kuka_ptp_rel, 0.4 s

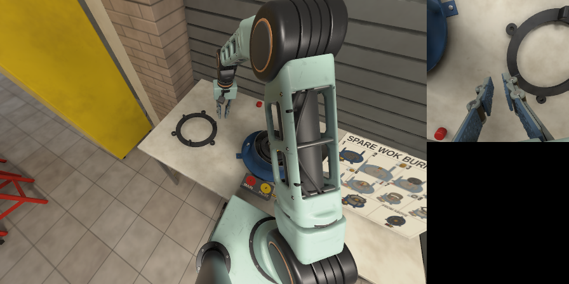R joints -44 43 -3 85 2 53 8, 448 375 138, -1 -1 -100, -54 84 -1, 20. Torso joints 389. Base. Camera -21 168 710, 45 25 -86, 49 -87 0

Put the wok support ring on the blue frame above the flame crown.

PTP_REL {A1 -1.81, A2 9.12, A3 1.46, A4 -9.53, A5 -1.35, A6 0.41, A7 -6.01}
SET_torso({t1 0.8})
